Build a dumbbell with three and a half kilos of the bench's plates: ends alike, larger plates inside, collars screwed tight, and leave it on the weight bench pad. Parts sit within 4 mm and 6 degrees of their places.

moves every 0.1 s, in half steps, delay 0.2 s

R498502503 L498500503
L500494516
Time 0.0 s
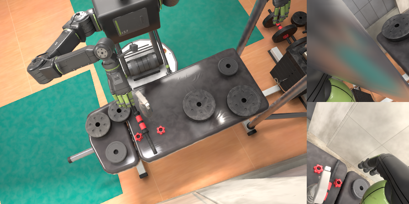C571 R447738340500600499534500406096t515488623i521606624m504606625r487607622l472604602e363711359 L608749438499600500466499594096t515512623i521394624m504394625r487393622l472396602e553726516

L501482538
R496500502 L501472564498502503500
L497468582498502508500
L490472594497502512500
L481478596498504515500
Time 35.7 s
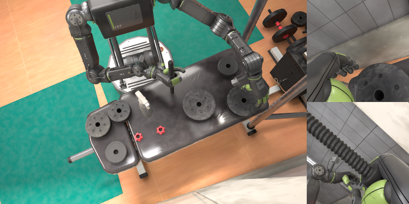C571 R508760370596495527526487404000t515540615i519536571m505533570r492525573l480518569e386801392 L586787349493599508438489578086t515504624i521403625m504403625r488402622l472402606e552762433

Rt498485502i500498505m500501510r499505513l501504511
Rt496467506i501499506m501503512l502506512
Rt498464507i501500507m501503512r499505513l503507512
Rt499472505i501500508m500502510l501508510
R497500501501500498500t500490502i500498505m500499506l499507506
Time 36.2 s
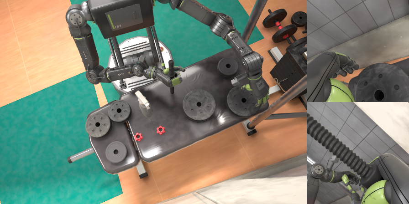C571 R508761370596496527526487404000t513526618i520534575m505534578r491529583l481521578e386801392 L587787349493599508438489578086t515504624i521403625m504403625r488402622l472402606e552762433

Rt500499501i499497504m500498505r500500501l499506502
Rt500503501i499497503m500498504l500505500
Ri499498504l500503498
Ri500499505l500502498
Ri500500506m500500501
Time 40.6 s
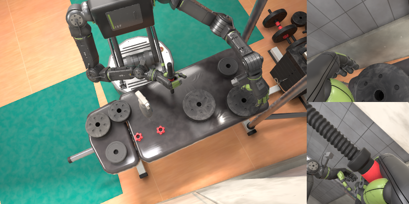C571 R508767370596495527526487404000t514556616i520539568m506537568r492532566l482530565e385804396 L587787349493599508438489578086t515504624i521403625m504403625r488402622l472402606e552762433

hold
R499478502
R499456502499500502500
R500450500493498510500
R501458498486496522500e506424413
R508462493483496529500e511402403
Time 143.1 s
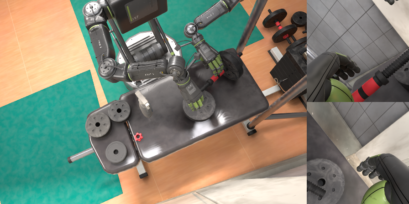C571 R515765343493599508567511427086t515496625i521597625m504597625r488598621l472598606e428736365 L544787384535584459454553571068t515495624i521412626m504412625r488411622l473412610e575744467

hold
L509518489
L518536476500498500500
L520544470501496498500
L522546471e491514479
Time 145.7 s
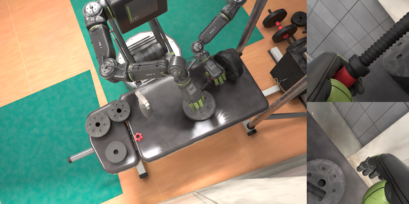C571 R516765343493599508567511427086t515496625i521597625m504597625r488598621l472598606e429736365 L553806373536585460453553571022t514500624i520464608m505461605r490462603l479457607e573752462

Li500502494m500507486r501508487
Li500501495m500504489r501506487l502500500
Li500501495m500501492r501504489
Lt501507499i500500495m500498495r500499495l499494502
Lt501505499i500501494m500498494r500499494l501497500
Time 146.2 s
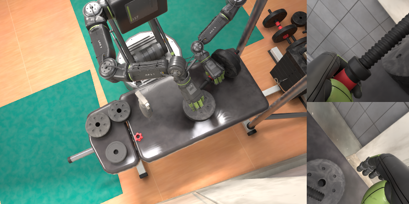C571 R516765343493599508567511427086t515496625i521597625m504597625r488598621l472598606e429736365 L553807373536584460453553571014t514500624i519470598m505472584r492475583l481468601e573752462

Lt500500501i500500494m500498494r500499494
Lt500500501i500500494m500499493r500500492l502503496
Lt500501500i500500495m500499493r499500492
Lt499498500i500499495m500498494r499500492l501502496
Lt496500499i500499495m501498494r499499493l501502496
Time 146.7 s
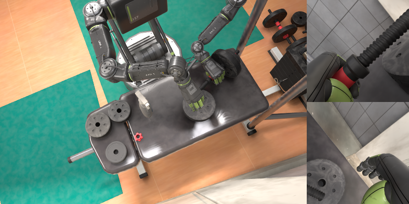C571 R516766343493599508567511427086t515496625i521597625m504597625r488598621l472598606e429736365 L553807373536584460453553571018t515504625i519470588m505470576r492474574l482466599e573752462

Lt496501499i500499495m501497495r500499494l501502496
Li500499495m501496497l502502495
Lt499501500i500499495m500496498l502502495
Li500498495m500495498l502502495
hold
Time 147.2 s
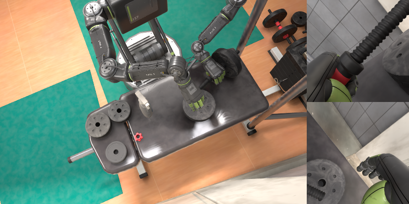C571 R516765343493599508567511427086t515496625i521597625m504597625r488598621l472598606e429736365 L553807373536584460453554570022t511505623i519469580m506467570r491473569l483469593e573752463

hold
Lt497491500i501498495l502502495
Lt498482502
Lt499485502i500498496l502502495
Lt501494501i500497496l503501494
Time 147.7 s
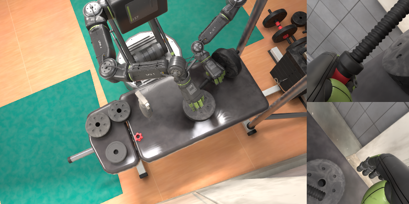C571 R516765343493599508567511427086t515496625i521597625m504597625r488598621l472598606e429736365 L553807373536584459453554570020t509500624i520466573m506463571r491474568l482471589e573752463

Lt501502500i500497496m500499497
Lt500504500i501497497l503501495
Li501497497r500499498l502500494
Li501497496
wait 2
Li499497495l502500494
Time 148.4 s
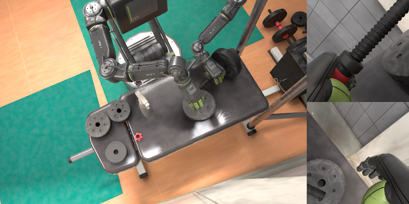C571 R516765343493599508567511427086t515496625i521597625m504597625r488598621l472598606e429736365 L553807373536584460453554570017t509494626i520462569m506463570r491473568l482473579e573752463

hold
L499496504l502500494
Li499498494l502499495
Ll502499495
Li500499493l502498495
hold
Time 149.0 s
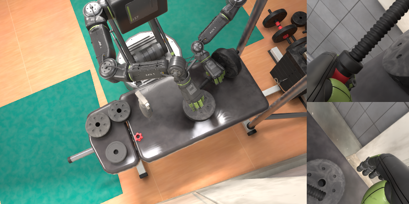C571 R516765343493599508567511427086t515496625i521597625m504597625r488598621l472598606e429736365 L553807373535584459453554570017t509494626i519462568m506463570r491473568l482473572e573752463

hold
L504490508496500505500
R500504503 L508482512490500512500i501496497l502498495
R509518505 L510478513487500518500
R520538507 L511476515487500518500i502496498e511490533
R535558508 L513476516486500517500i501497497e511486533
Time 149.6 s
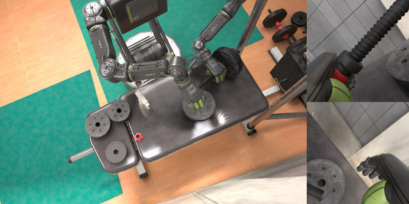C571 R516766343493599508567511427086t515496625i521597625m504597625r488598621l472598606e429736365 L554804374530583454449555566017t509494626i520462568m506463570r492472568l481471569e574752466

R545568509 L513478516487500515500i501498495
R544572510500498500500 L513482516490500515500i500498493
R539570509 L514482517490500515500
R526562506 L514484517489500517500
R513548506 L516484518487500515500i499497495
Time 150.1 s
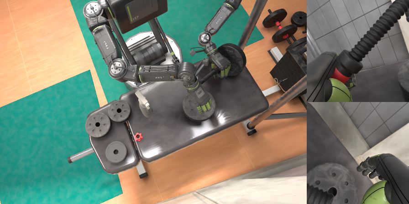C571 R526783344492599509568512427086t515496625i521597625m504597625r488598621l472598606e436743368 L556798377515579441439555558017t509494626i521461568m506463570r492472568l481471569e577751477

R505526504 L516486518487500515500
L517490517489502517500i498498494
R499500502 L517492517490502515500i499498493
L516494516493500512500i499499492e500492521
L509498511498500506500i500499492e501490508
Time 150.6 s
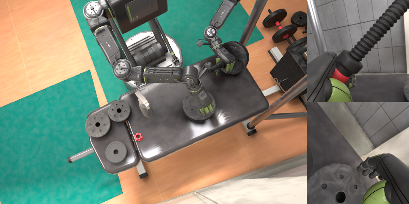C571 R529791345492599508568511427086t515496625i521597625m504597625r488598621l472598606e440748370 L560793380501570429430552549017t509494626i519461568m506463570r492472568l481471569e578752489

hold
hold
hold
hold
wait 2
R500500503
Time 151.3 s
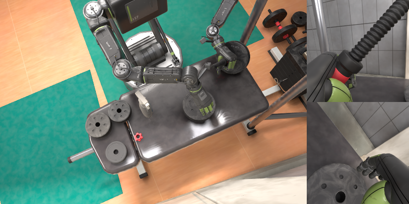C571 R529791345493599508568511427086t515496625i521597625m504597625r488598621l472598606e440748370 L561792381498567426427550547017t509494626i520462568m506462570r492472568l481471569e579751492

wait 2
R505514494499504502500
R510528485499508502500
R514536483500510500500
R514536480500510500500
R514536480498510499500
R513534482498510499500e529498519
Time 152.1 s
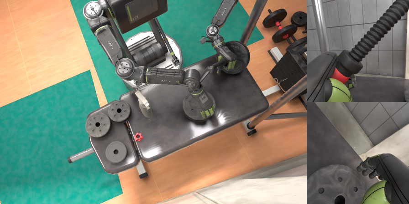C571 R531796342492599509564512424086t515496625i521597625m504597625r488598621l472598606e443750372 L561792381498567426427550547017t509494626i520462568m506462570r492472568l481471569e579751492

R509536486500508500500e527494517
R506536490497506500500e527504517
R504538495497504500500e520512517
R503536500
R499524502
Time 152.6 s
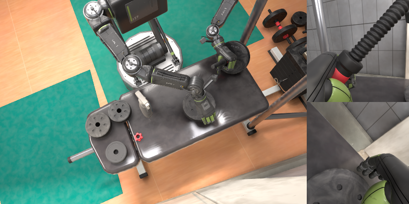C571 R534806337493599509558512419086t515496625i521597625m504597625r488598621l472598606e450751377 L561792381498567426427550547017t509494626i520462568m506462570r492472568l481471569e579751492

hold
hold
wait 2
Rt500504500i500495500m500495500r500494500l500496502
hold
Rt500504500i500495500m500495500r500494500l500496502
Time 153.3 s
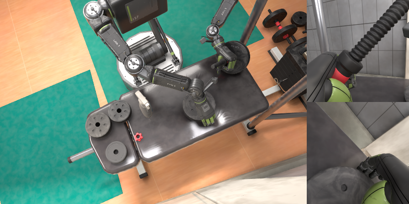C571 R535810336493599509557511419086t515496625i521597625m504597625r488598621l472598606e451753378 L561792381498567426427550547017t509494626i520462568m506462570r492472568l481471569e579751492

Rt500504500i500495500m500495500r500494500l500496502
Rt500504500i500494500m500495500r500494500l500496502
Rt500499500i500495500m500495500r500494500l500495501
Ri500499500m500495500r500495500l500495501
Rt500509500i500495500m500498499l500496500
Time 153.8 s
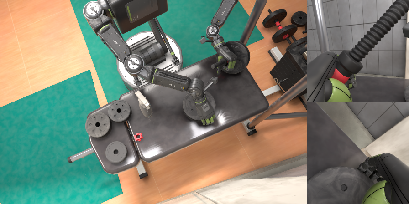C571 R535810336493599509557511419072t515502625i521589625m504589625r488588621l472591609e451753378 L561792381498567426427550547017t509494626i520462568m506462570r492472568l481471569e579751492

Rt501529499i500486500m500494499
Rt502545493i499476498m500489498
Rt503548490i499474497m500486498r500493500
Rt503548489i499472496m500485497l500499500
Rt503547489r501492499
